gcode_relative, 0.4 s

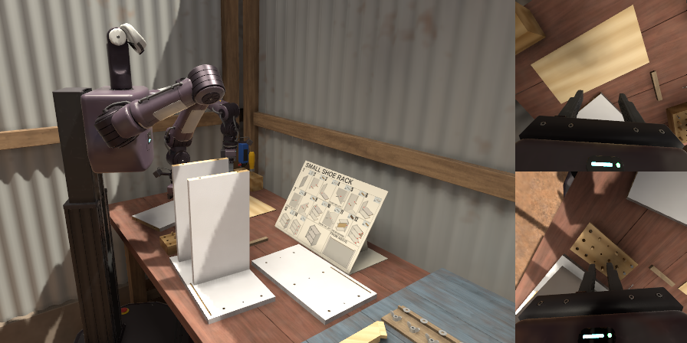R 237 -85 131, 0 0 -100, 35 94 0, 20. L 444 270 159, 0 -1 -100, -6 -100 1, 66. Base. Camera 337 -1393 711, 13 94 -31, 99 -13 1

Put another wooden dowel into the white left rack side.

T1 G91 G1 X-22.2 Y-11.8 Z-38.2
